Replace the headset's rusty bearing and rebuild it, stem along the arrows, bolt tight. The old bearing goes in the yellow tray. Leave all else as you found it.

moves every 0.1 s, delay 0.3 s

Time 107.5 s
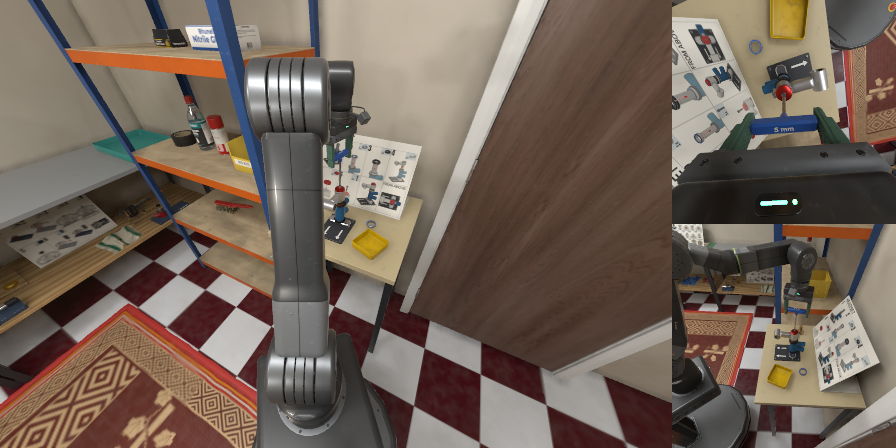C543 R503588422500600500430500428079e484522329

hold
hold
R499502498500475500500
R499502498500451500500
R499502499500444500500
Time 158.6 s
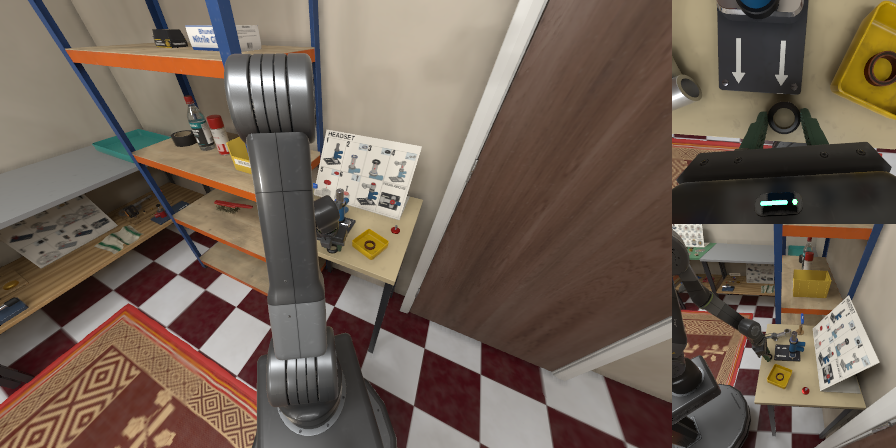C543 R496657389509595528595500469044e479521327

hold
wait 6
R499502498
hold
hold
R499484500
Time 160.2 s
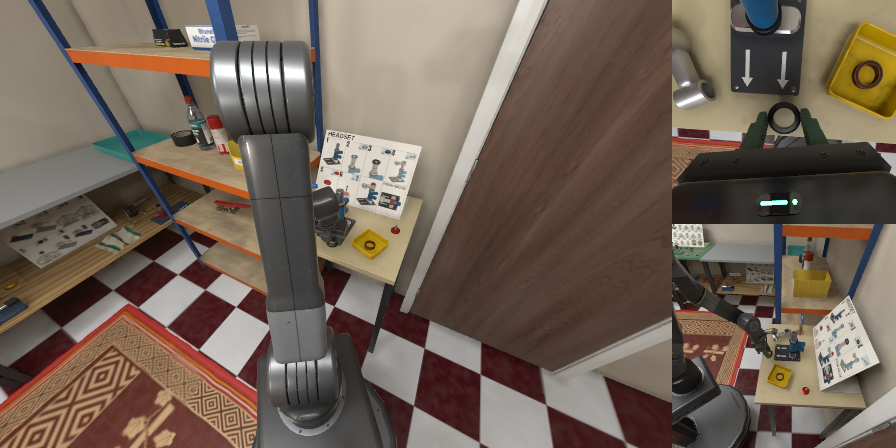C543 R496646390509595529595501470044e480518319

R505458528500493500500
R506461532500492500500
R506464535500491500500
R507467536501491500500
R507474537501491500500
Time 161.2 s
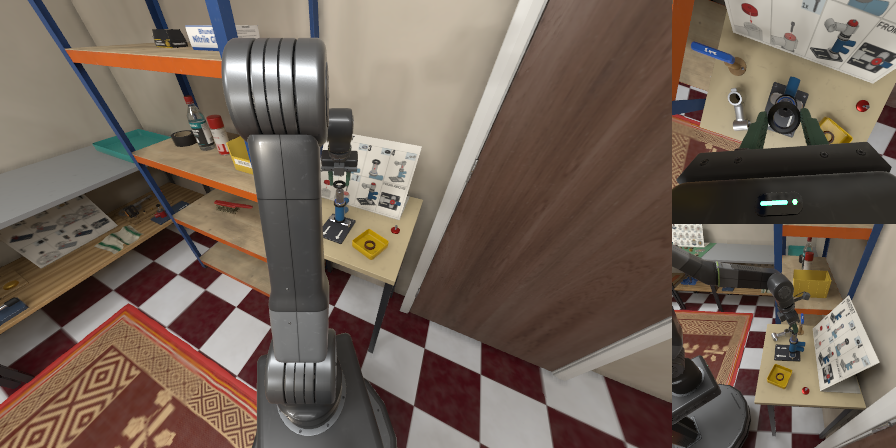C543 R503608422500596529600501497044e484517317

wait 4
R500499499
hold
hold
hold
R500505498
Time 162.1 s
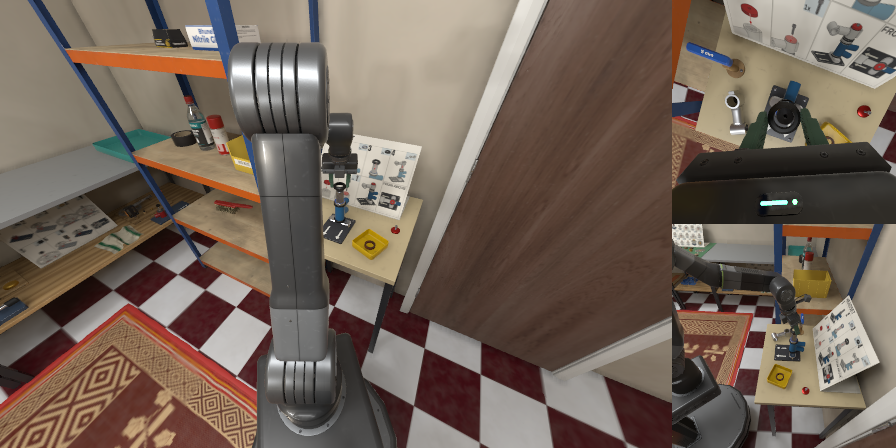C543 R503611423501595530600500497044e484518320

R500509497
R500510498
R499511498
R499513498
R500515499
R499515499
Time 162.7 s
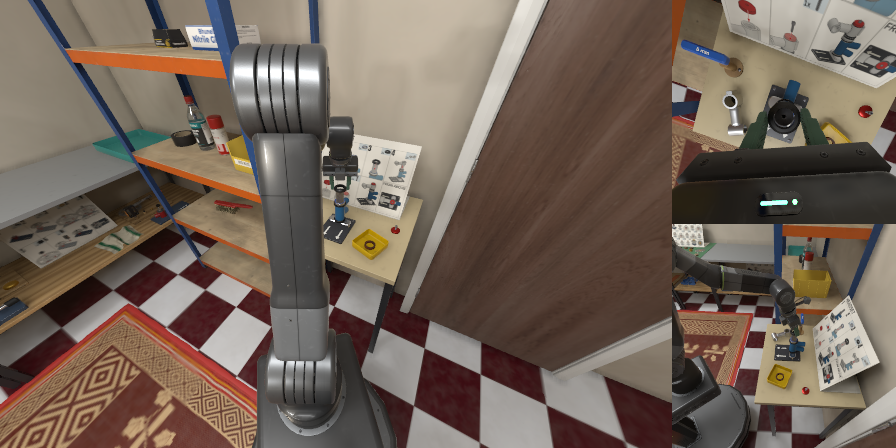C543 R503614423501595530600500497044e484518321

R499515498501500500500
R499516499
R500516499
R499511498
R499504499500500500522
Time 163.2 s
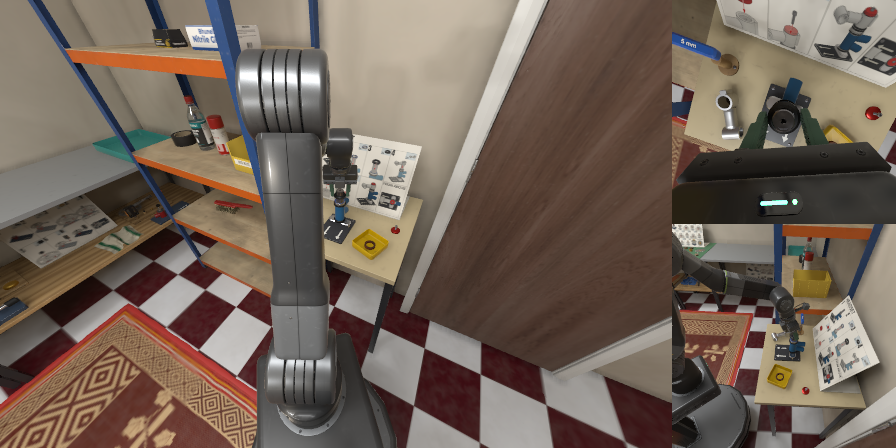C543 R503622423501595531600500497044e484520324

R499501499
hold
hold
hold
hold
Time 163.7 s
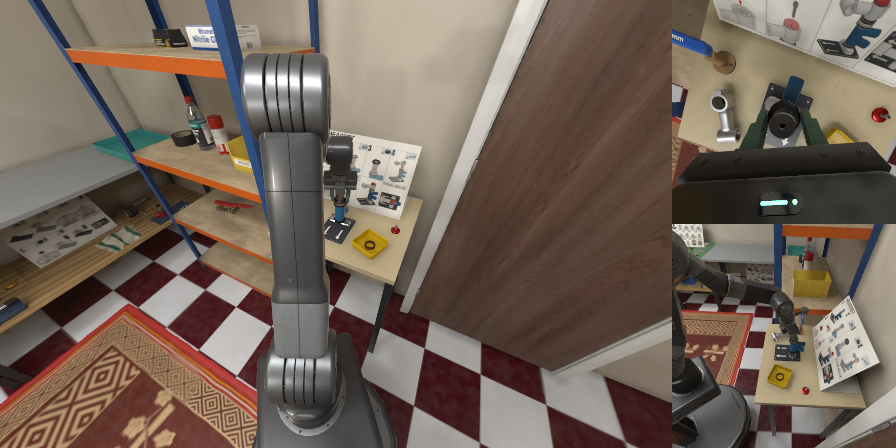C543 R503626423500595530600500498044e484521327

hold
hold
R499483498
R497466499
R489459500501500500500
R479464503502500500500
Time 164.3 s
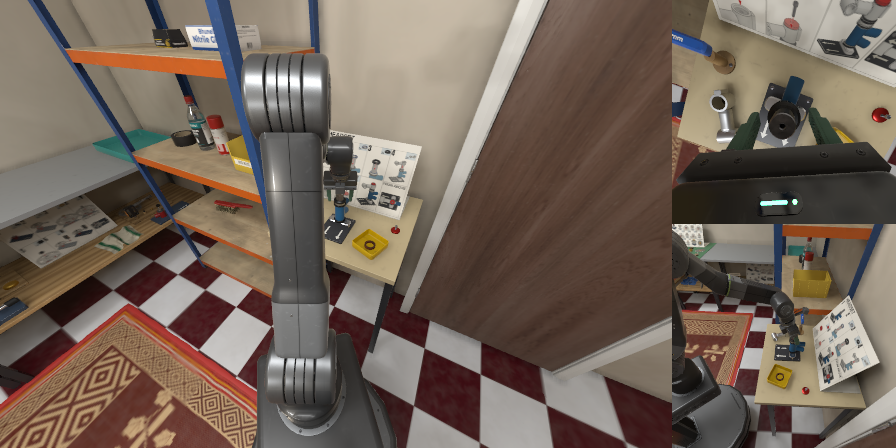C543 R503626423500595530600500498066e484521327

R467483507503501499500
R458504509504501499500
R455520509504501500500
R457527508504501501500
R462533507504500500500
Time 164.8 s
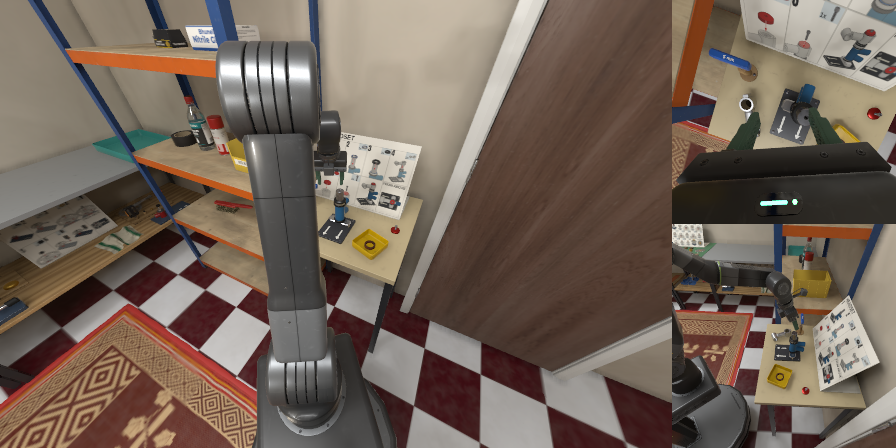C543 R492610426501594534600500497066e481518319

R468536505503500500500
R476539503
R485539502502500500500
R492532500
R496522499
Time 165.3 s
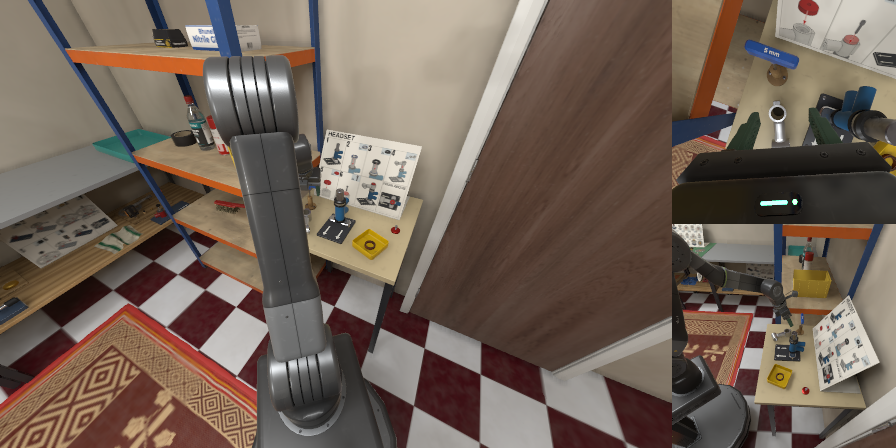C543 R472627430502592539600500496066e473521327

R499511499
hold
hold
hold
R499512498
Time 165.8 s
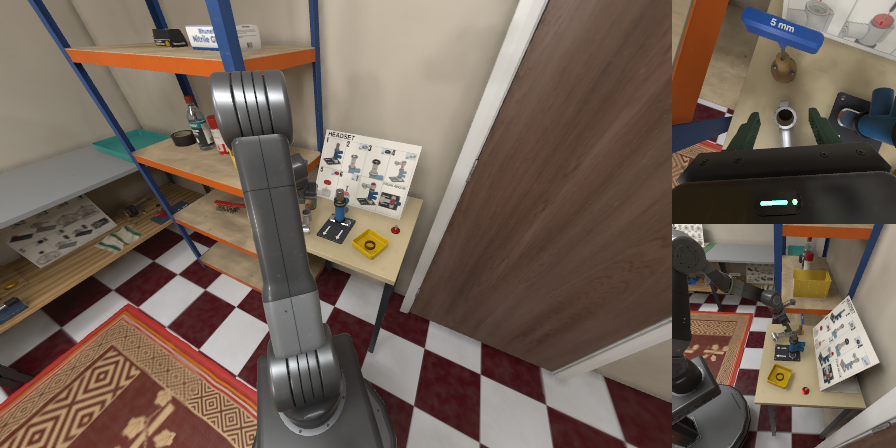C543 R469639431502591541600500496066e469526335

R499522498499500500500
R499525498
R500524498
R500521498
R499517498500500500500
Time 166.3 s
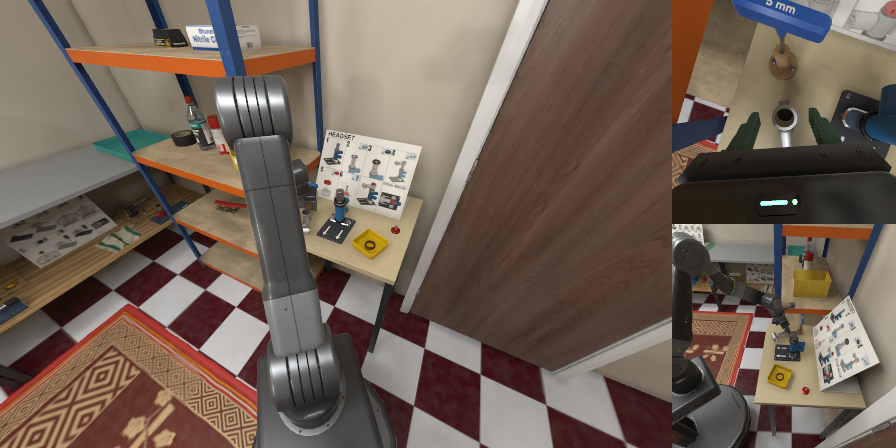C543 R469645431502592539600500496066e469528338

R499509498
R499503499
hold
R499500499500500500460
R499500498500500500460
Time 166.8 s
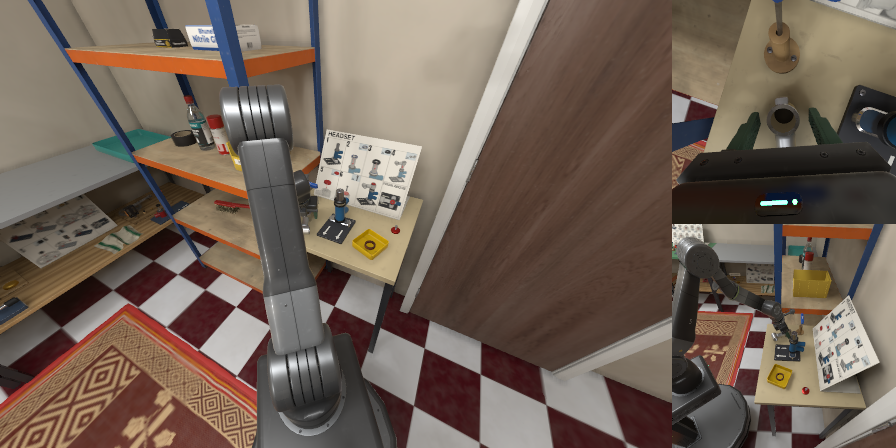C543 R469654430502592539600500496066e467532343

R499501498500500500460
R499501499500500500460
R499501499500500500460
R500500499500500500490
R500500498500500500490
R499500498500500500490
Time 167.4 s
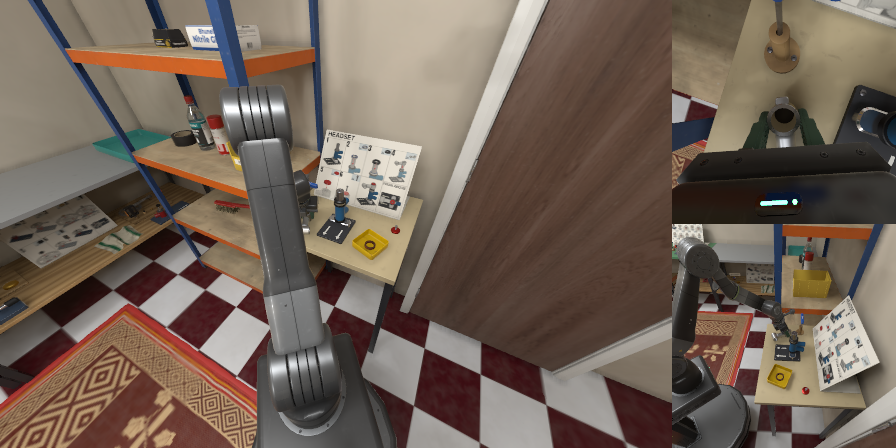C543 R469654430501592539600500496038e467532344

hold
R499500499
hold
hold
hold
R499482498
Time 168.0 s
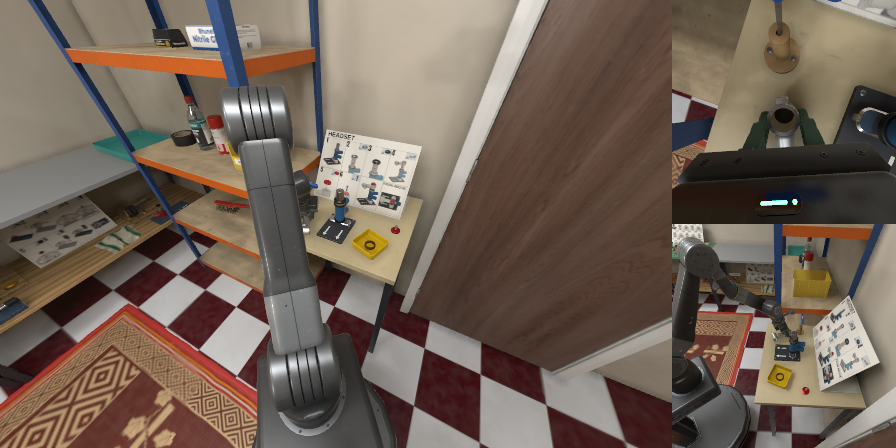C543 R469654430501592539600501496038e467532343

R499464498
R500455498
R501454499500501500500
R507454497500503500500
R514455496499505500500
R523459494498508500500
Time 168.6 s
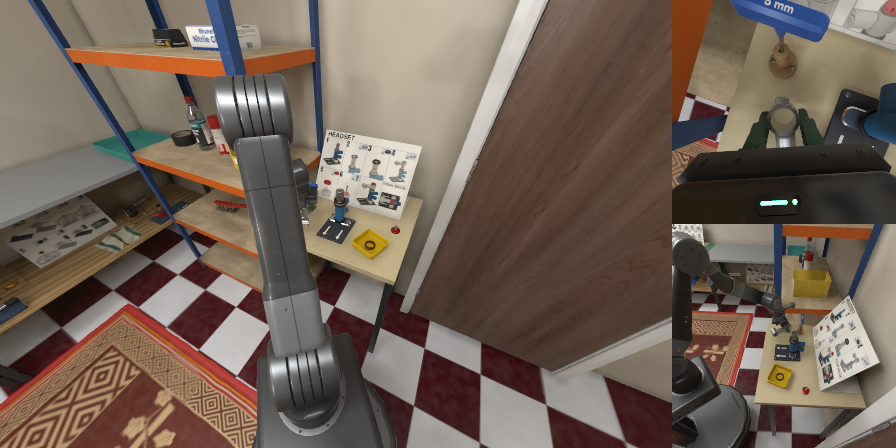C543 R469641430501592539600501496038e469526336

R531464492497511500500
R538470490496514501500
R543475489496516501500
R545479489496516500500
R542483489496515500500
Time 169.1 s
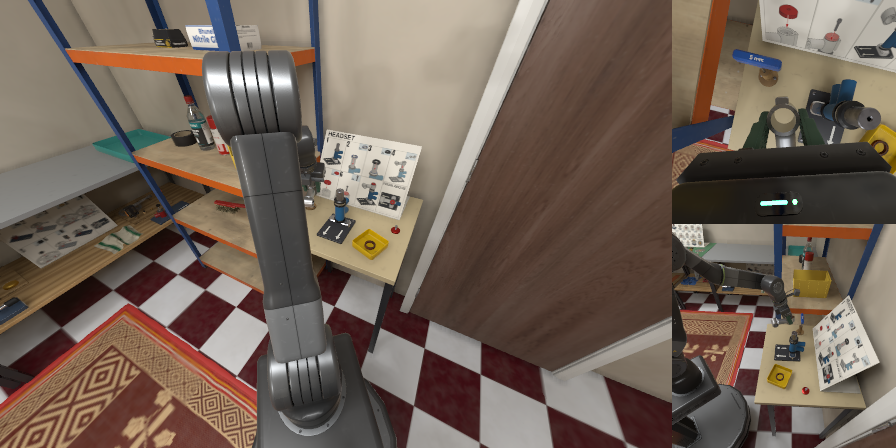C543 R479617428505593536599501484038e475520323

R531494491497511500500
R518504495499507500500
R507506497
hold
R499500498
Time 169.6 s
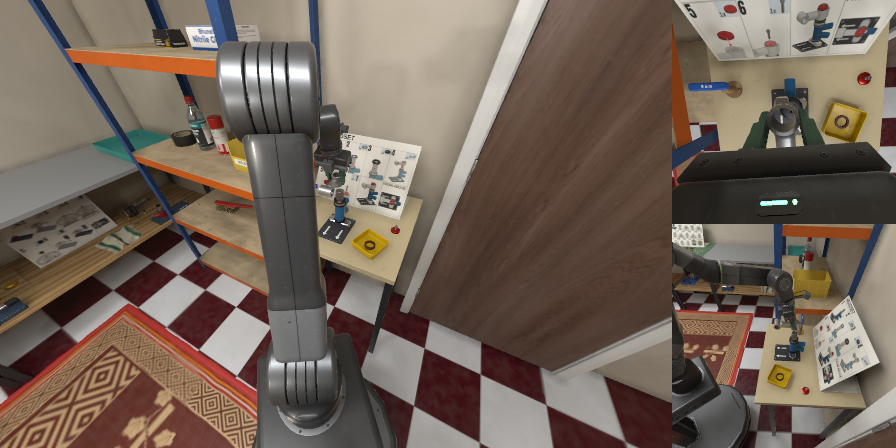C543 R501607423512595527591501458038e481518320

hold
R499501499
R499504498499500500500
R498508497
R498510497
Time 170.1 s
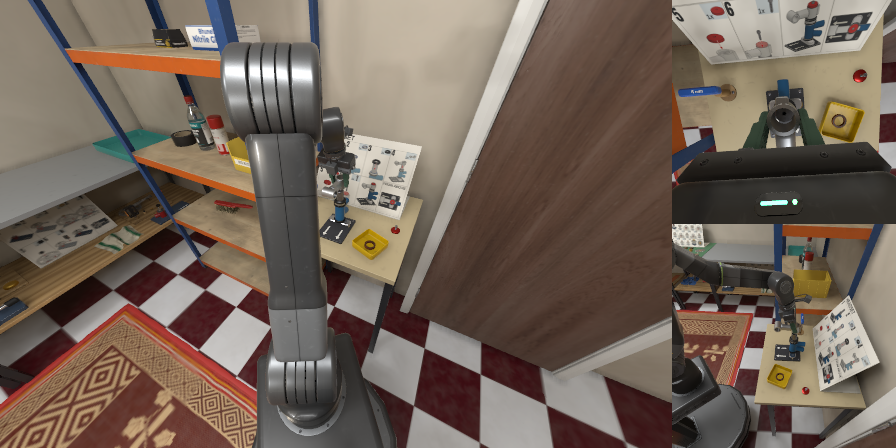C543 R503609422513595527589500455038e482518320

R499510498
R499512498
R499514499500500501500
R499517499
R500518498
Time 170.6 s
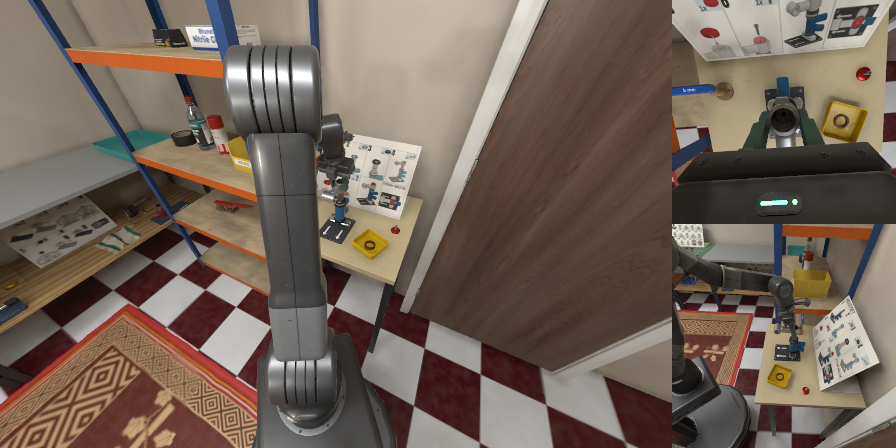C543 R503614422513596526589500455038e482519322

R499512498
R499505499500500500527
R499502498
hold
hold
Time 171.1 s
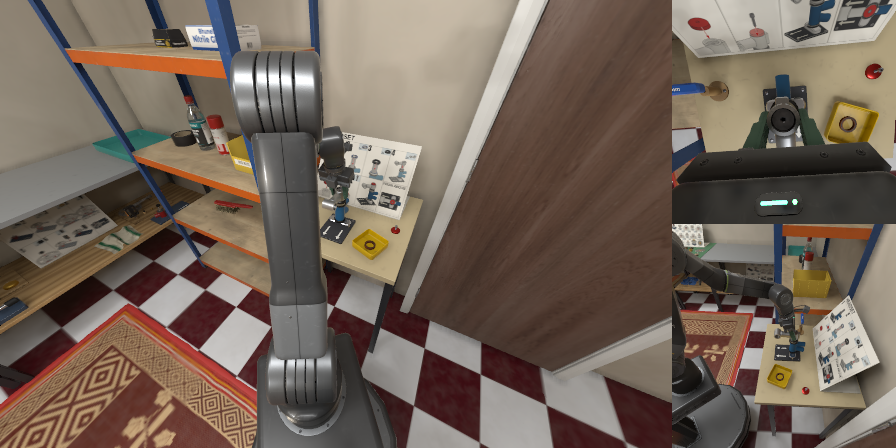C543 R503622422512596526589501455038e482520325

hold
hold
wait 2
R500482499
R502466499
R512465496501499499500
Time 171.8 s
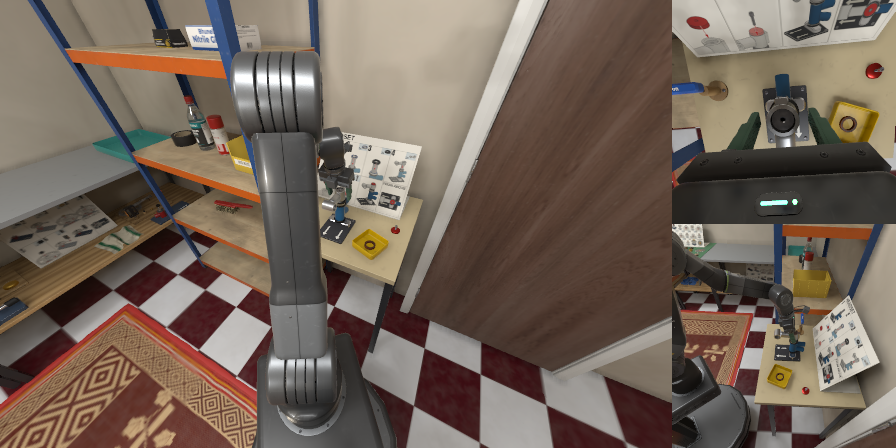C543 R503622422512596526589501455065e482520325

R525475494501499499492
R537494493501500499500
R545510492502499499500
R547518491
R547518491502500499500
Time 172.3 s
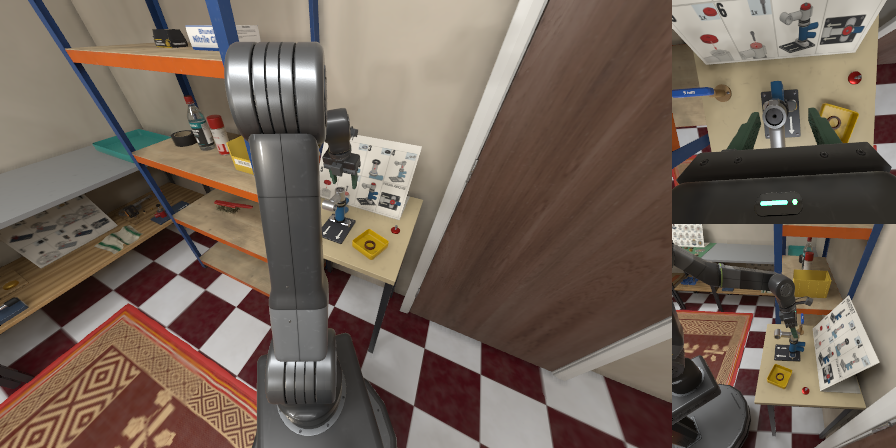C543 R509608421513596527590500456065e484518319

R547518491502499498500
R546519491502499498500
R543522492
R539527492501500499500
R533532493502499499500
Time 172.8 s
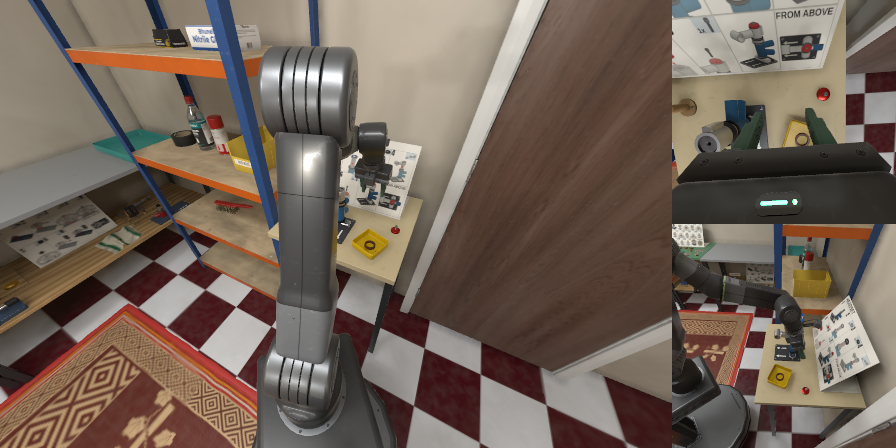C543 R535616417513595530591501458057e493519322

R526537494
R517539496
R511539497
R505532497
R501523498
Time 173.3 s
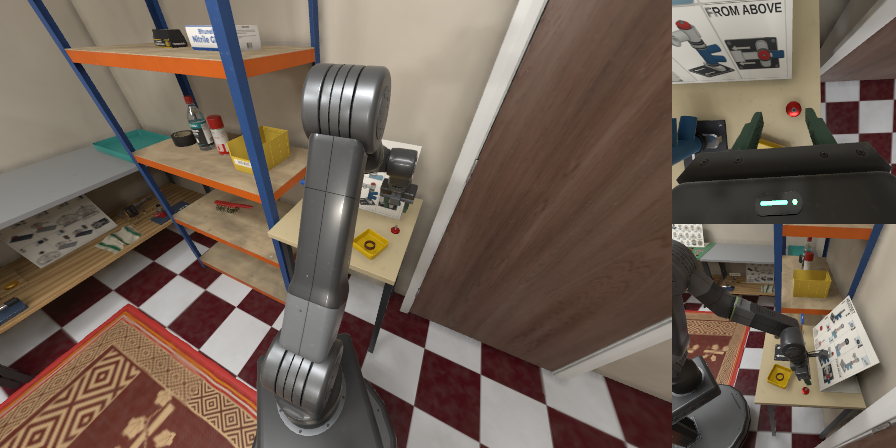C543 R556633414514594532591501459057e503524330

R499511499501500499500
hold
hold
hold
R499511498
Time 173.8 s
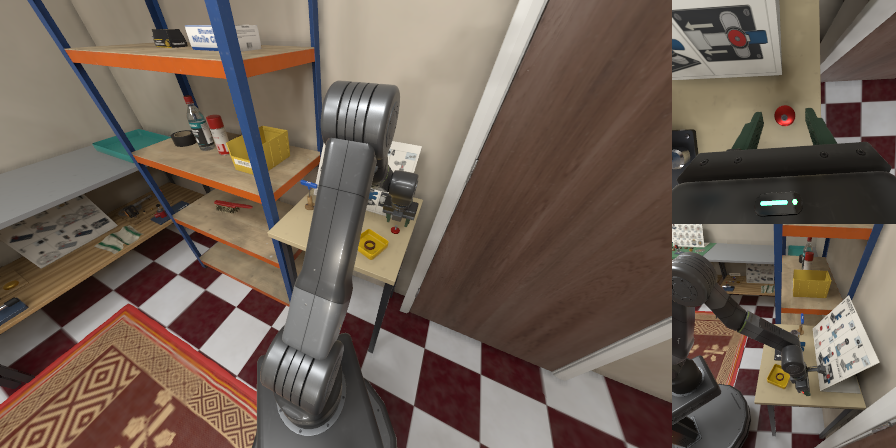C543 R559648413514593533591500459057e508530338

R499521498
R499522499
R499516499
R499508499500500500500
hold
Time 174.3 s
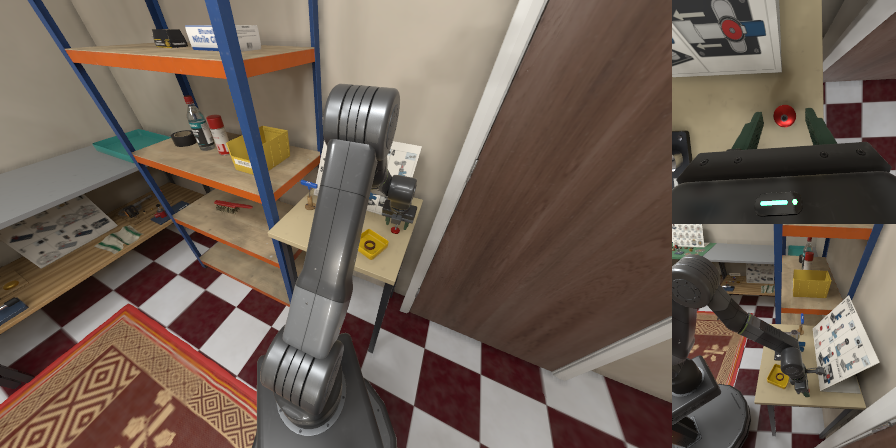C543 R559652413515593533591500459057e509532340

hold
R500500499500500500460
R500500499500500500460
R499501498500500500460
hold
R499500499500500500462
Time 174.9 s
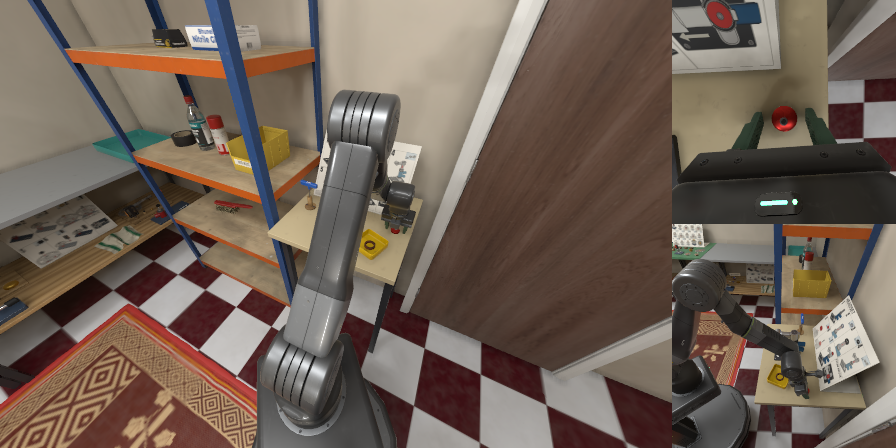C543 R559656413514593533591500459057e510534342

hold
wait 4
R500492499
R499483499
R497474499
R494467500500499500500
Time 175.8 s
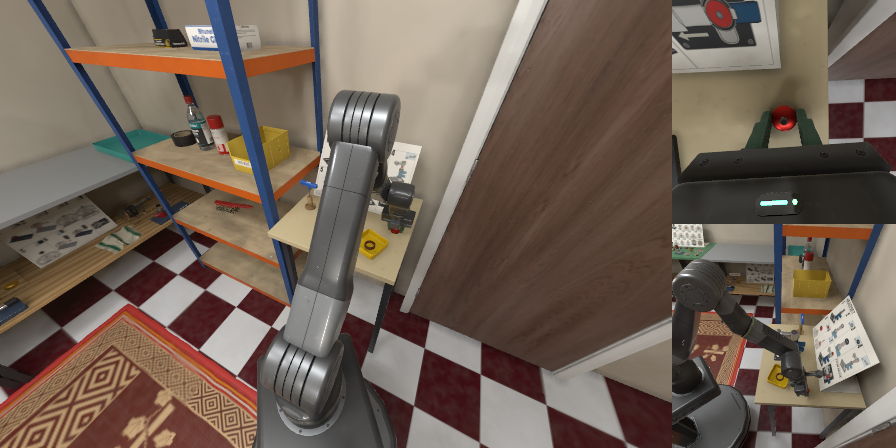C543 R559657413514593533591500459034e510534342

R488463501500497500500
R481463502500496500500
R472465504500495500500
R464468505500493500500
R459471506500491500500
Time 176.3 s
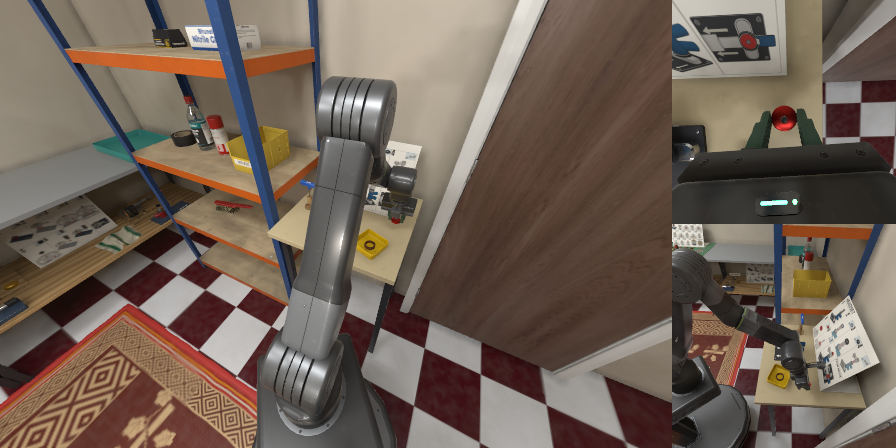C543 R556641413514593533592500461034e505527334

R456473506500491500500
R455473507500491500500
R455473507500491500500
R456474507500491501500
R456474507501491501500
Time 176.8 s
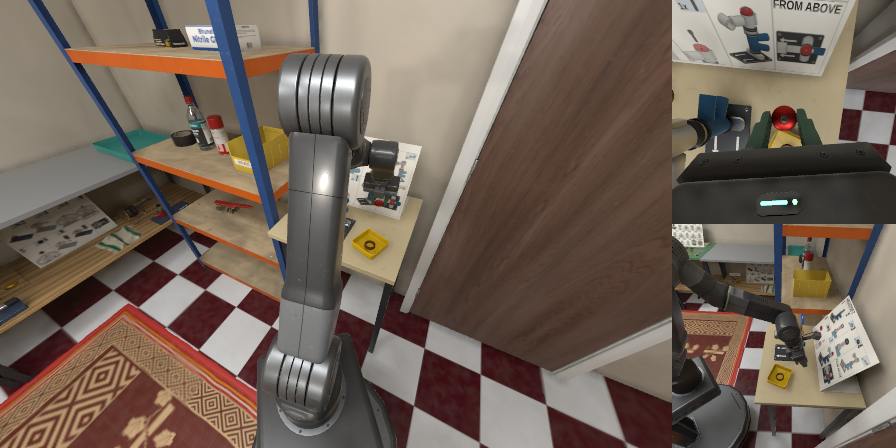C543 R536624417510593534597500474034e494520324

R456474507501491500500
R459477505500491500500
R470490503500494501500
R482502502500497501500
R491505501500498500500
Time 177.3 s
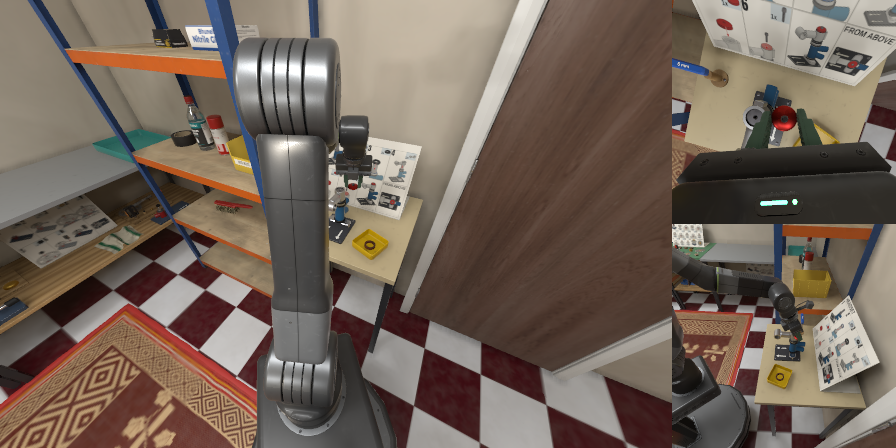C543 R512609422504593536600500491034e486517317

hold
hold
R499504497
R499509497501500500500
R499510498
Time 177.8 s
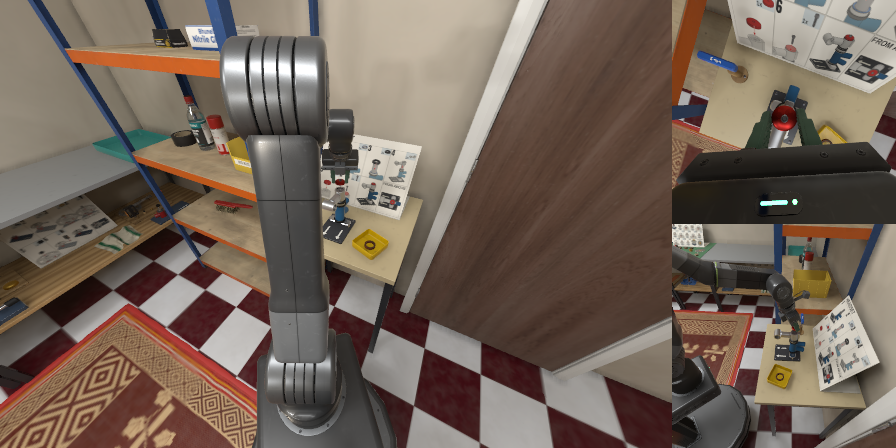C543 R503607423501593536600500498034e484517316

R499509499
R499508499
R499507499
R499506498
R500505499
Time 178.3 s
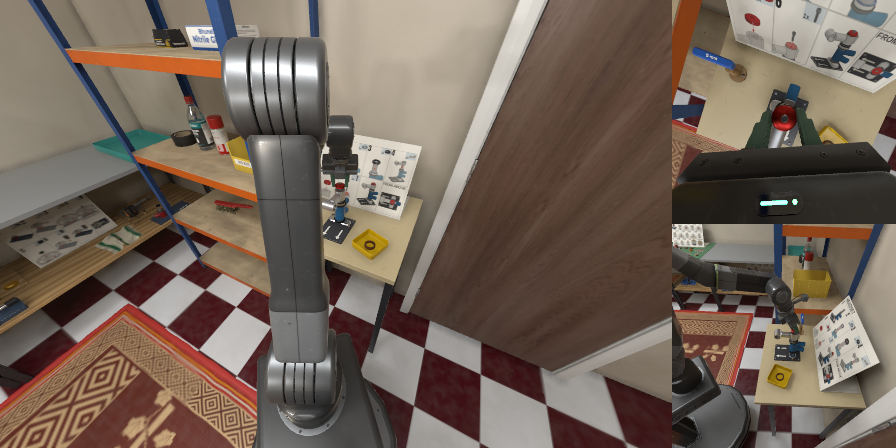C543 R503611423501593537600500498034e484517317

R500503499
R499503499500500500524
hold
hold
hold
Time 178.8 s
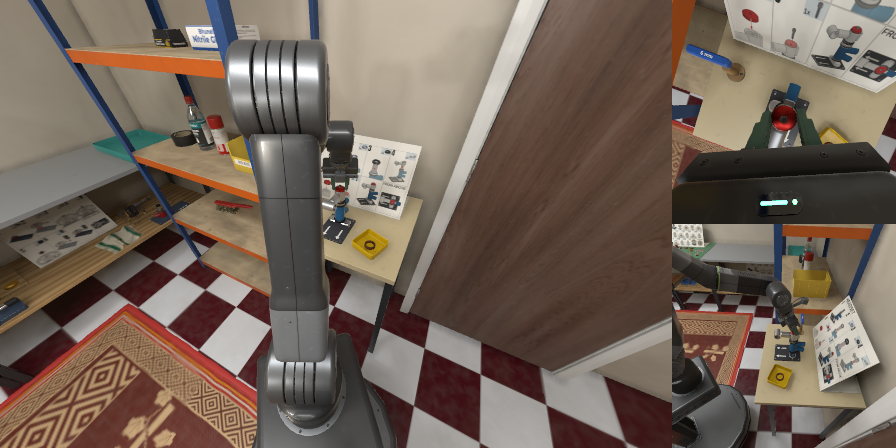C543 R503614423501593537600500498034e484517318

hold
hold
hold
hold
R495488502499502500500
